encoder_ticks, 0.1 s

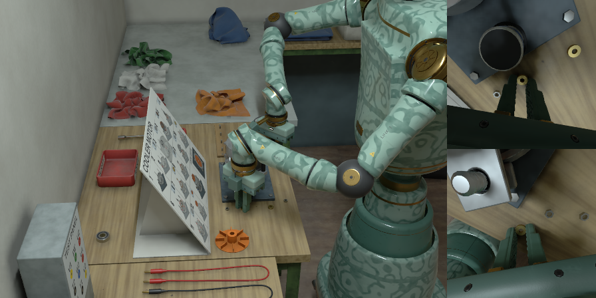R joints 82 24 -111 104 91 -80 66, 385 -77 13, -1 1 -100, 70 -71 -1, 15. L joints 45 20 -43 82 80 -121 -58, 511 172 14, 1 -1 -100, -70 72 -1, 15. Torso joints 328. Base. Camera 635 1354 946, -5 -84 -53, -100 7 -1
2979,2316,786,3234,3089,1135,2798,15,2557,2275,1558,2979,2954,671,1390,15,328,0,0,2048

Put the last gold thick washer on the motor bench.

2978,2315,786,3233,3089,1135,2797,30,2557,2275,1558,2976,2953,672,1388,25,328,0,0,2048
